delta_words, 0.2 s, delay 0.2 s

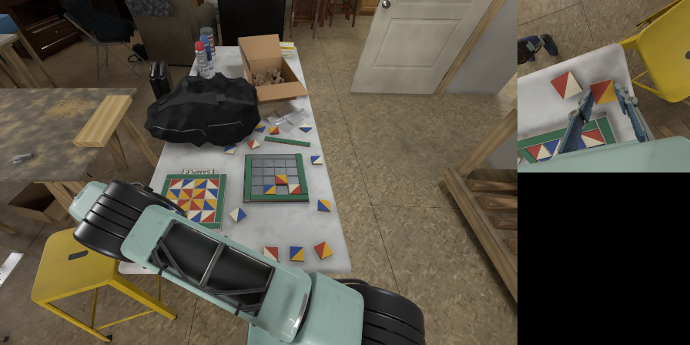R -414 772 327, 1 100 0, -100 1 6, 47. Base. Camera 800, 0 77 64, 100 0 0

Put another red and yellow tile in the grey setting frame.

R up 13 away 1 close 4 B500500500
